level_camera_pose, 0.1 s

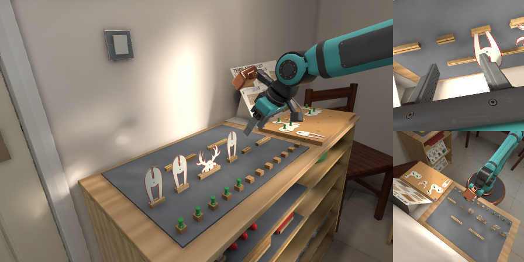R 169 259 682, -37 84 41, -73 1 -68, 63. Base. Camera 377, -2 35 94, 100 6 0
R542565421463584541427501432063 B500500500

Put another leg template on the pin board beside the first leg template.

R530565415457577547427500432063
